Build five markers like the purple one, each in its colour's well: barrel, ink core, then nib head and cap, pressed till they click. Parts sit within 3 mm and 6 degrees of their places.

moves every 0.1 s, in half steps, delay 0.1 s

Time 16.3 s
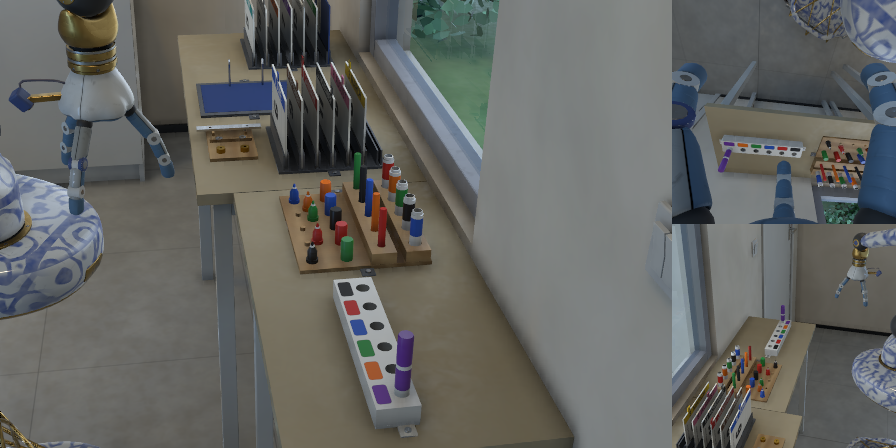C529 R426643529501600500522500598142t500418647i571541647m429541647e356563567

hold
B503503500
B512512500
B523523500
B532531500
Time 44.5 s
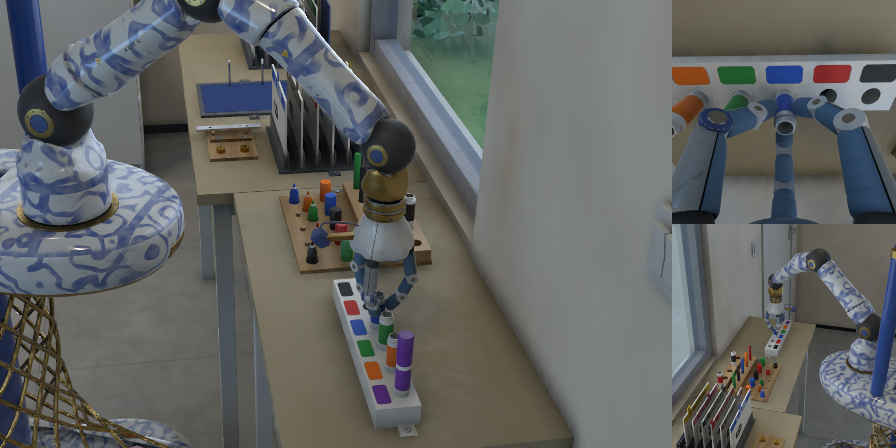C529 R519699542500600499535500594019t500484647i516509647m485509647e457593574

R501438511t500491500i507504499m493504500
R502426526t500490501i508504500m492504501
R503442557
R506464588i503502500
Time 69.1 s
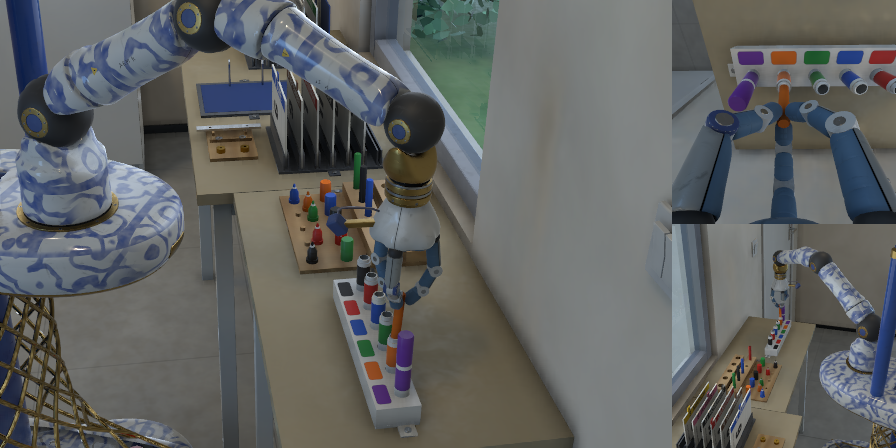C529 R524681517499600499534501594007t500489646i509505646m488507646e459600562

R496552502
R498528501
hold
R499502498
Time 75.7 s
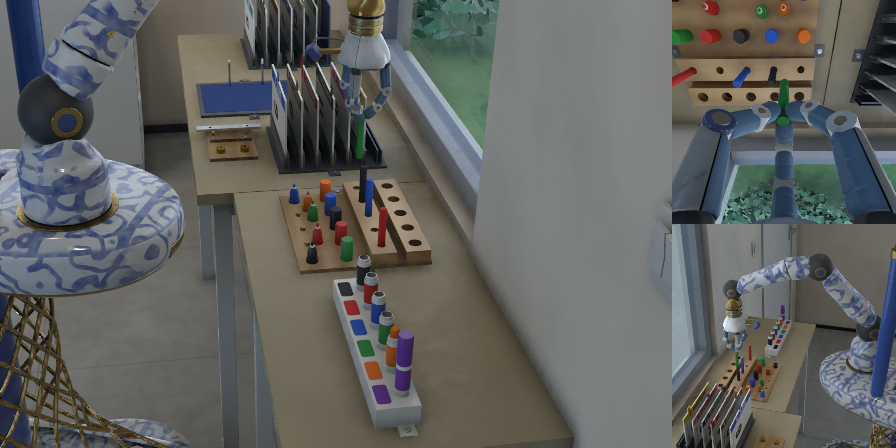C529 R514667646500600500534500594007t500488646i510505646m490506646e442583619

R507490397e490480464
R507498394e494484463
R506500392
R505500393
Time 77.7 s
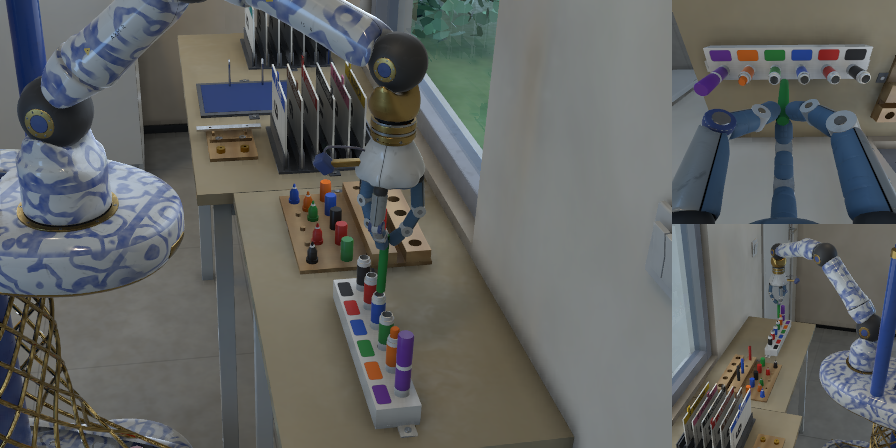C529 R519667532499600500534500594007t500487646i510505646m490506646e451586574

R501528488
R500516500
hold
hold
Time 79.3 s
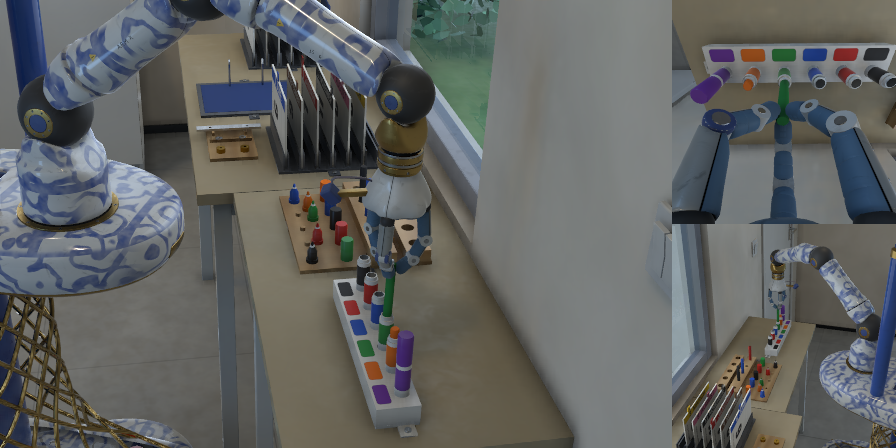C529 R522675529499600500534500594007t500487646i509505646m490505646e455591571

hold
R500528500
R499556503
R499572503
R498574501
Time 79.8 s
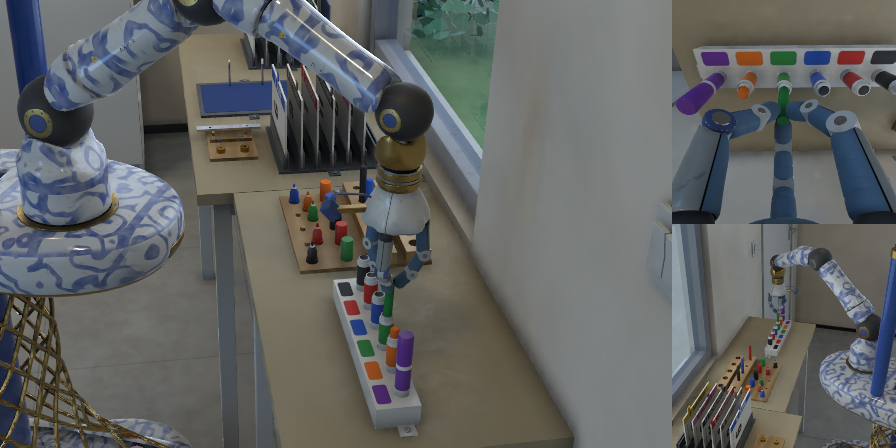C529 R522685530499600500534500594007t500487646i509505646m490505646e458594570

R498554501
R498530501
hold
R500502500
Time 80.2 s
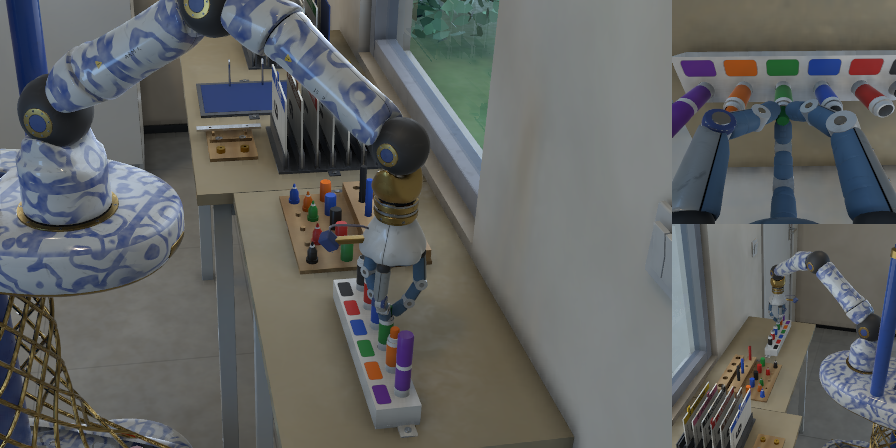C529 R521693530499600500534500594007t500487646i509505646m490505646e459596570

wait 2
R500500500t500506497i493496496m507495496
R500498500t500500501i499500500m501500500
Rt500499500i501501500m499500500
R500496500t500499500i501501500m499500500
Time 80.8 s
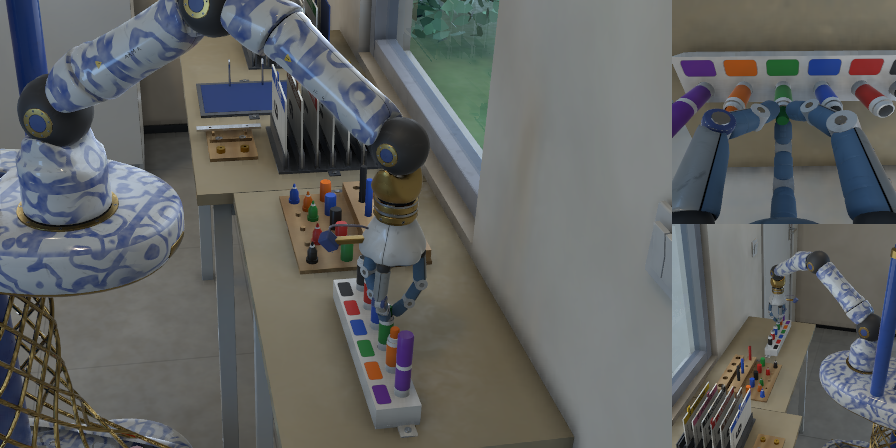C529 R521693530499600500534500594010t500486647i511506647m488506647e459596570

R500482500t500498499i501501499m498501499
R500464504t500497499i502501499m498501499
R499446519t500491500i508505500m492505500
R499438537t500493501i508505501
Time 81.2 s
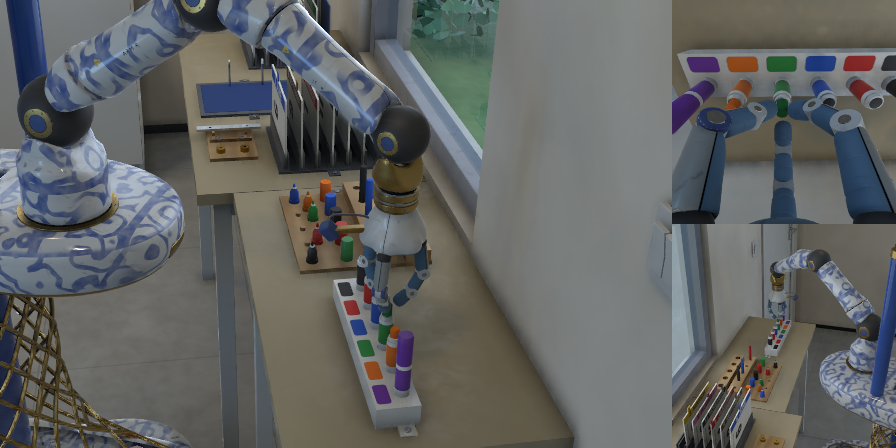C529 R521687531499600500534500594014t500483646i512507646m486507646e458595570

R498454564i507504501e480466543
R497474588e481468553
R496490599500502500500e481472551
R497500601m500501500e482478548
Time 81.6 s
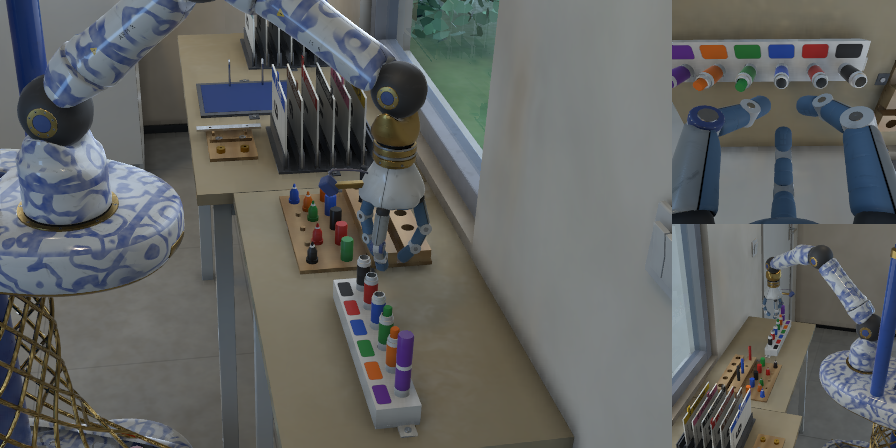C529 R521679549500600500535500594030t500477647i520511647m480511647e453586581

R497502601e486484546
R496502599e485486544
R494502600e487488543
R497502601
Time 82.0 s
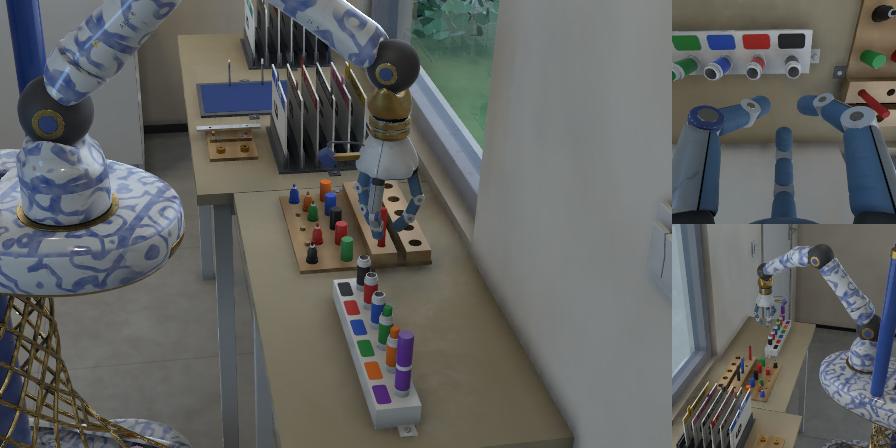C529 R521679572500600500535500594030t500477647i520511647m480512647e449582592

R497502601
R497502601
R496502599
R496502599
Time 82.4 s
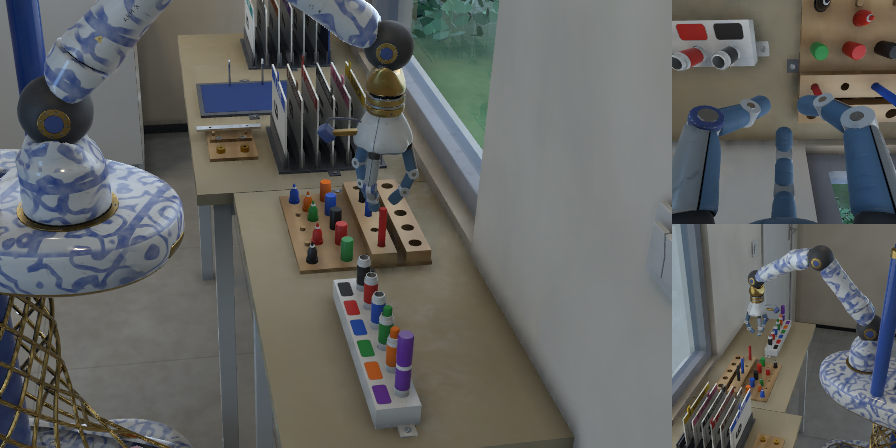C529 R520680592500600500535500594030t500477647i520511647m480512647e448581598

R497502601500498500500
R497502601
R496502599
R497504597e497512545
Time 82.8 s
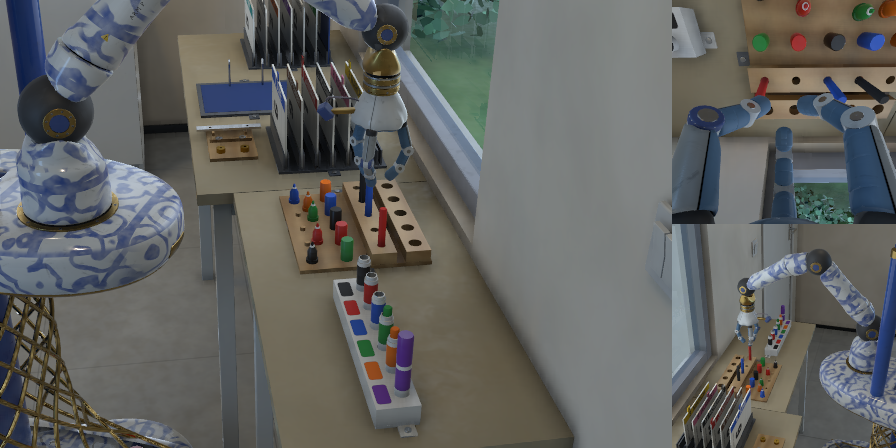C529 R520680617500600500535500594030t500477647i520511647m480512647e447583609

R497518581
R497530558
R499532528
R500526509
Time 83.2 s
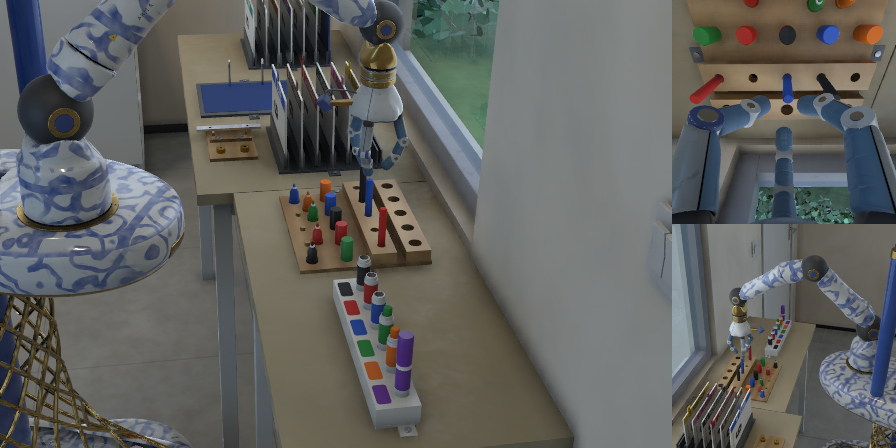C529 R520686630500600500535500594030t500477647i520511647m480512647e448587616

R500516500
R500504500
hold
hold
R496512497t500503500i497499500m502499500
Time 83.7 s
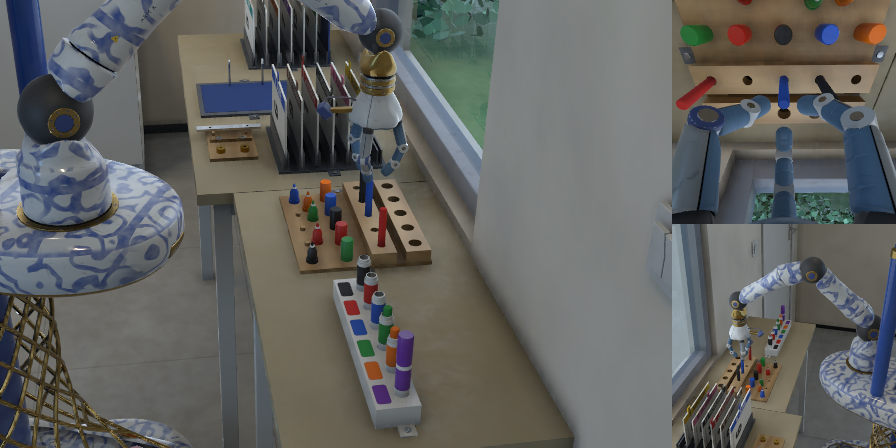C529 R520688630500600500534500594030t500477647i520511647m480512647e449587616

R494524497t500506500i495498500m504497500
R495526498
R500520500t500506500i496497500m504497500
R500512500t500506500i496497500m505498500
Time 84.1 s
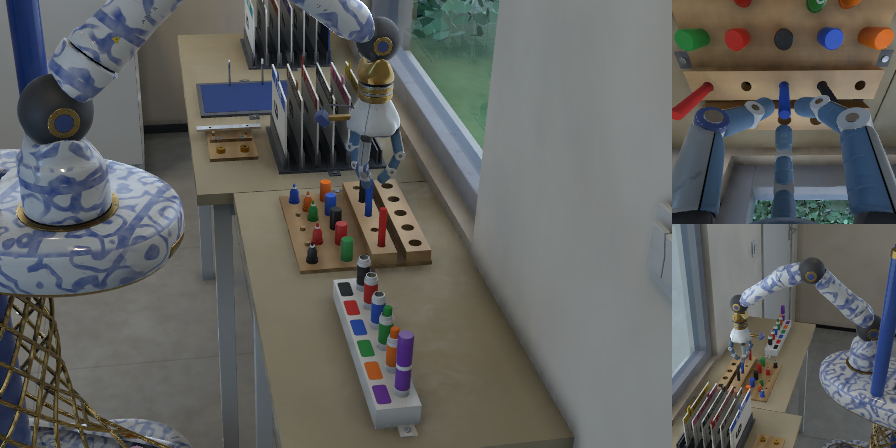C529 R519692630500600500534500594022t500482647i516510647m483510647e450588616

Rt500506500i496497500m505498500
Rt500506500i495497500m505498500
Rt500506500i495497500m505497500
Rt500501499i498499499m501499499
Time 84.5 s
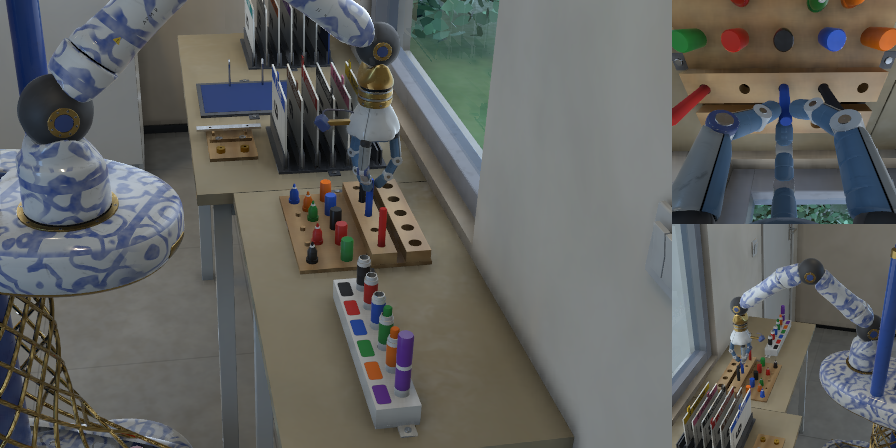C529 R519694630500600500534500594010t500489647i512507647m488507647e450589617

Rt500505496i492496495m507495495
R500498500t500510494i486492491m513492491
R500484500t500513492i484491489m517491489
R499466498t500513493i484491490m516492490
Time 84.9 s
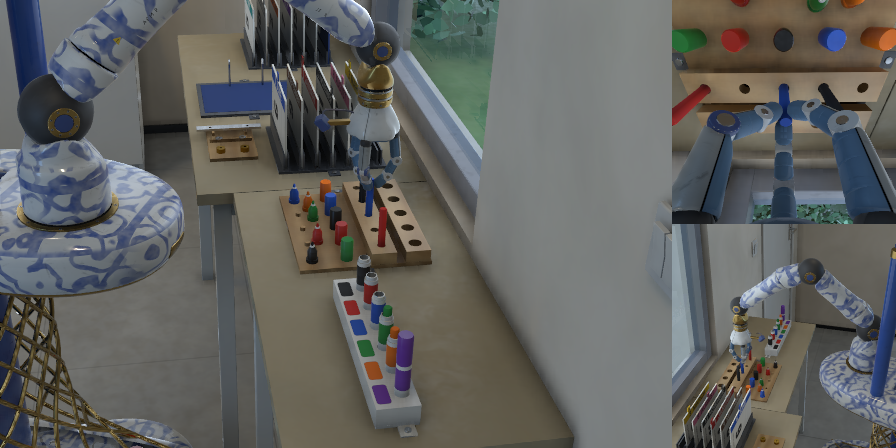C529 R519693630500600500534500594008t500490646i511506646m488506646e450589616

R500444496t500512494
R501426488m516491491
R500426462
R499436430
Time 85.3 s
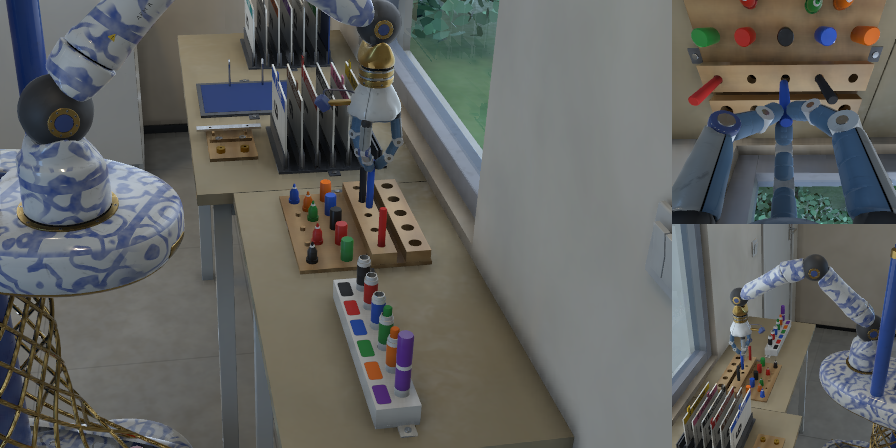C529 R519682629500600500535500594007t500491646i510506646m489506646e446584614

R499456408
R499476399e488482465
R500486394
R500488394
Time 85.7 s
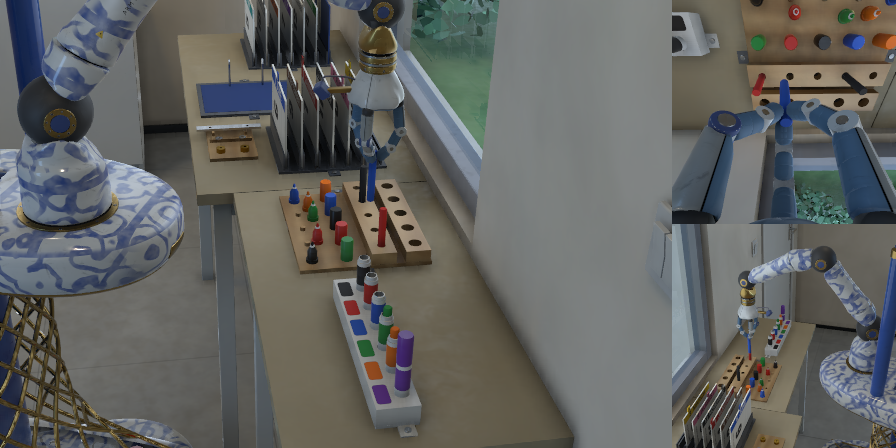C529 R518671608500600501534499594007t500491646i510506646m489506646e442578604

R499486392
R499488392
R500488394
R500486394
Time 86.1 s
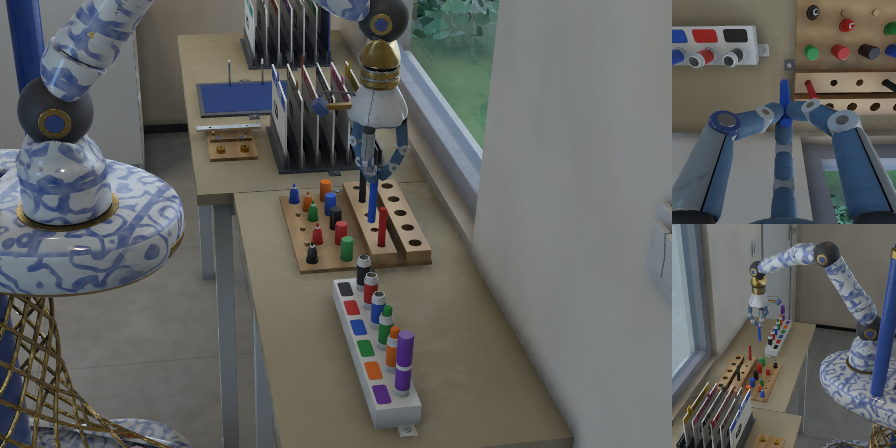C529 R518669586500600500534500594007t500491646i510506646m489506646e442577597

R500486394
R498488394
R500488394e514512466
R499492396e516514467
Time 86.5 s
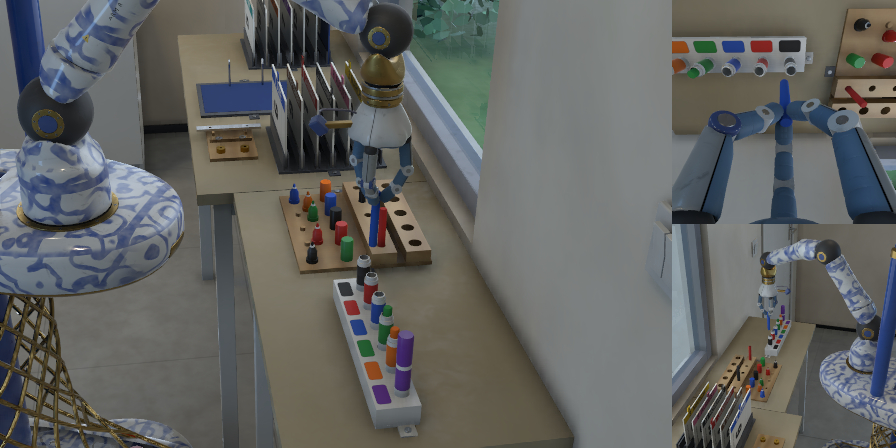C529 R517666563500600500534500594007t500491646i510506646m489506646e444578588

R499504412499502498500e516516467
R498520433
R501526463
R501526488
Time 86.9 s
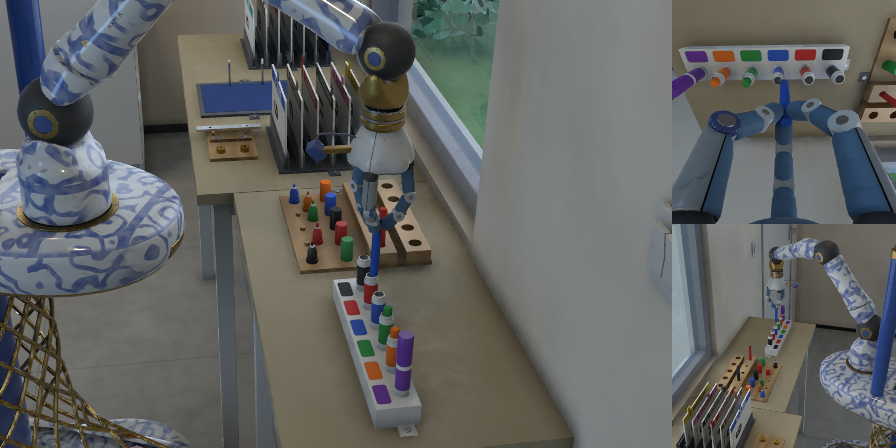C529 R517668542500600500535500594007t500491646i510506646m489506646e449583580

R500516500
hold
hold
hold
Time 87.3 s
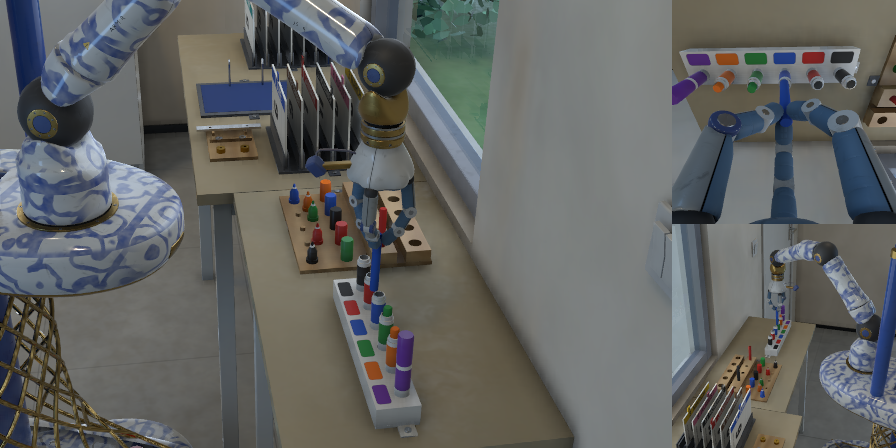C529 R517671542500600500535500594007t500491646i510506646m489506646e449583580

R508502502i484493491m517492490
R514506504
R511508503
R505506502
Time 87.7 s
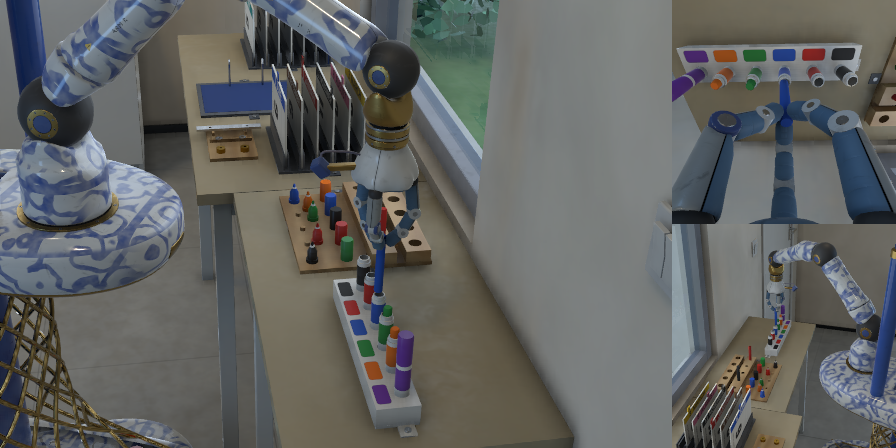C529 R519672542500600500535500594007t500491646i510506646m489507646e451584579

R500506500
R500508500
R500510500
R500512500
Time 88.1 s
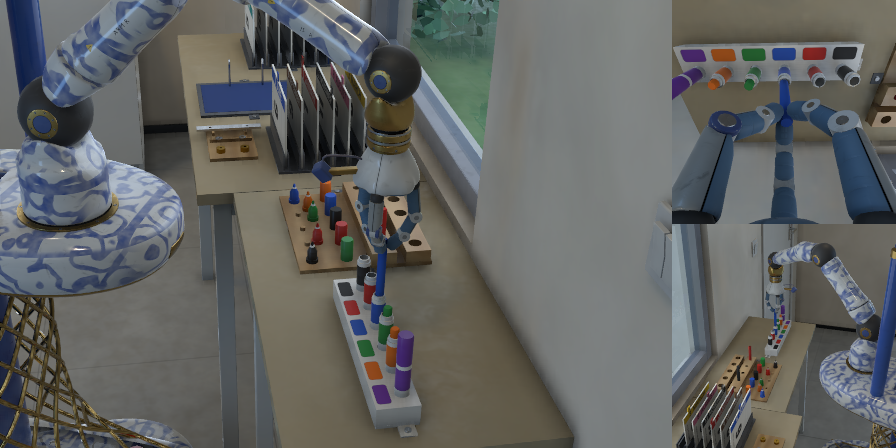C529 R519673542500600500535500594007t500491646i510506646m489507646e451585579

hold
hold
hold
hold
R499528498
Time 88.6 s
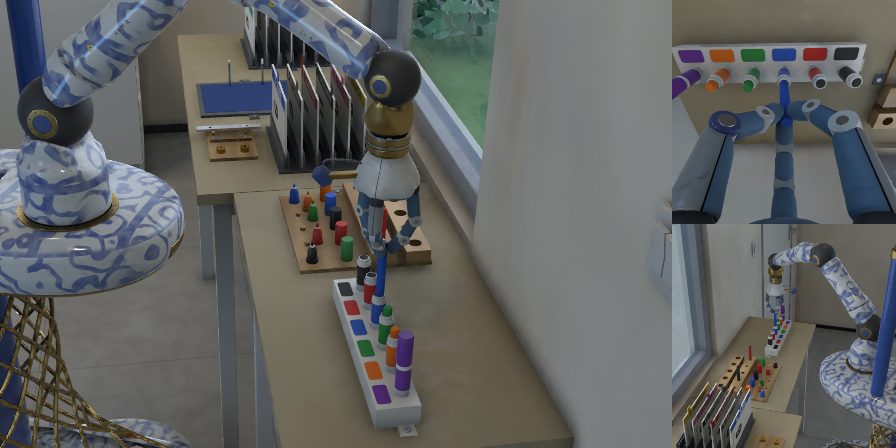C529 R519675542500600500535500594007t500491646i510506646m489507646e451585579

R499556498
R499570498
R499572498
R497554499
